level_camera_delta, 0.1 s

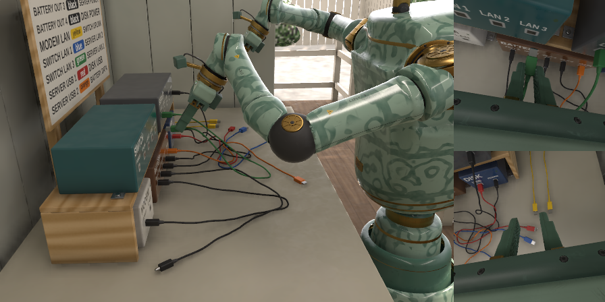R 17 278 1417, -60 80 -2, -1 1 100, 31. L -116 332 962, -56 83 -1, -2 0 100, 15. Base. Camera 1324, -1 39 92, 100 2 0

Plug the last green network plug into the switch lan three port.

R500500500500500500500 L489501493500500500485
